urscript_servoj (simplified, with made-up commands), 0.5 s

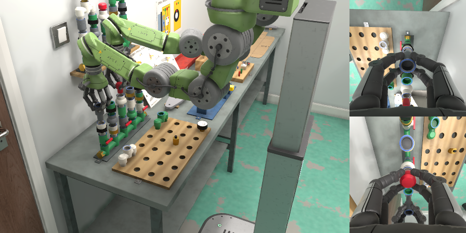R joints -21 29 50 28 128 137 -31, 603 2 256, 0 0 -100, -100 0 0, 11, tips 18 -13 146, 18 14 146, -18 15 146, -18 -14 146. L joints -5 17 57 35 53 -139 -122, 604 154 227, 0 0 -100, 100 0 0, 11, tips 19 12 146, 18 -14 146, -18 -14 146, -18 13 146. Torso joints 780. Base. Camera -179 1073 904, 37 -76 -53, -90 -44 0
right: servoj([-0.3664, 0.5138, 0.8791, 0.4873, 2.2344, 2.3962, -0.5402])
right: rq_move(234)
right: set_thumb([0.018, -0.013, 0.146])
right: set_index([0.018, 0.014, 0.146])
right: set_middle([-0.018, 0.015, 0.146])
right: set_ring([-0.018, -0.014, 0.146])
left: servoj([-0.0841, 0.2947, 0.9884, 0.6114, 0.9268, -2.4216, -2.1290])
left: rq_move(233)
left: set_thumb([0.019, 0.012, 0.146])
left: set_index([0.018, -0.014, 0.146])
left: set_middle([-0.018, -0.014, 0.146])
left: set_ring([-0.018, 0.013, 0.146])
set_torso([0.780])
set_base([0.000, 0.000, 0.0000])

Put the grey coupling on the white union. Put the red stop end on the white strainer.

right: servoj([-0.3641, 0.5152, 0.8523, 0.4994, 2.2517, 2.3716, -0.5250])
right: rq_move(255)
right: set_thumb([0.018, 0.003, 0.138])
right: set_index([0.018, -0.009, 0.135])
right: set_middle([-0.018, -0.008, 0.135])
right: set_ring([-0.018, 0.010, 0.134])
left: servoj([-0.0798, 0.2873, 0.9656, 0.6332, 0.9182, -2.3982, -2.1738])
left: rq_move(255)
left: set_thumb([0.018, -0.004, 0.138])
left: set_index([0.020, 0.008, 0.134])
left: set_middle([-0.016, 0.009, 0.135])
left: set_ring([-0.016, -0.009, 0.136])
set_base([0.000, 0.000, 0.0003])
